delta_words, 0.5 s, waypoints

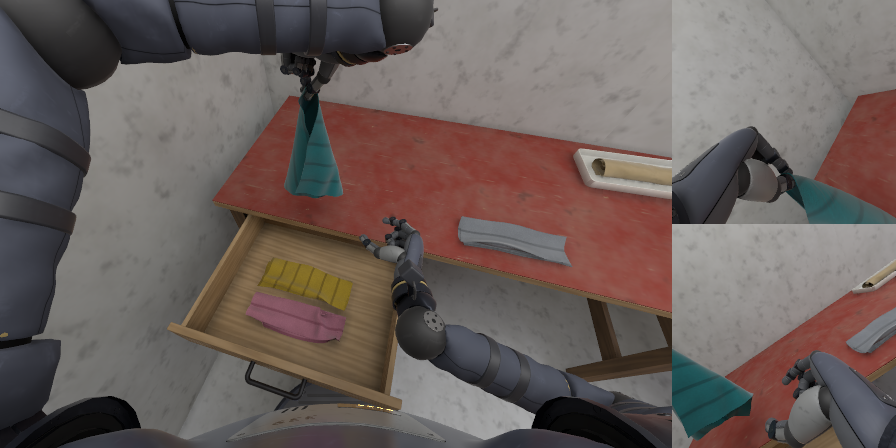R 85 461 315, -60 33 73, 77 -4 64, 32, tips 15 14 124, 15 79 125, 7 43 74, -10 40 66, -22 39 60. L -53 246 467, -33 93 19, 61 36 -70, 0, tips 14 -39 125, 17 -51 125, 6 -45 62, -10 -43 56, -22 -42 51. Base. Head 0 54. Camera 1426, 0 81 58, 100 0 0

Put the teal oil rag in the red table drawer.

R left 14 up 1 near 10 tipnear 1 cw 4 open 1t500500500i500500500m500500500r500500500l501501499 L right 1 down 6 near 7 tipnear 2 ccw 14 tipright 5 open 1t504470487i506528486m500501501r500500500l501501501 B500500500 E499500
